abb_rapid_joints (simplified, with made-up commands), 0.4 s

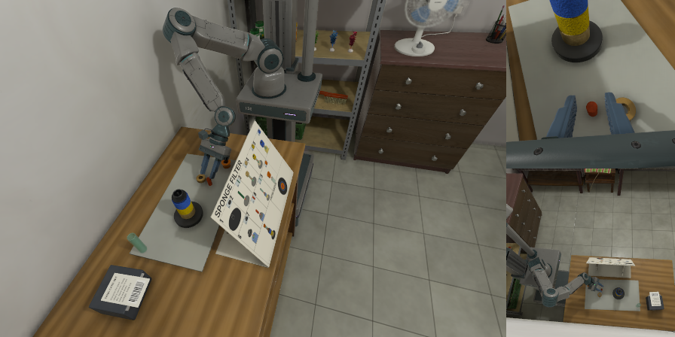R joints 55 57 57 129 41 -51 115, 584 -82 72, 67 -17 -72, -24 -97 1, 35. Torso joints 552. Base. Camera 1116 361 824, -60 -28 -75, -33 94 -9
MoveAbsJ [54.5,57.1,57.4,129.5,41.5,-50.9,115.5], v10, fine, tool0;
g_MoveTo 35.2;
Set_torso [552.4];
Set_base [0.0,0.0,0.0];

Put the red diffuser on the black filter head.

MoveAbsJ [53.1,61.3,54.9,127.6,37.7,-52.3,116.2], v80, fine, tool0;
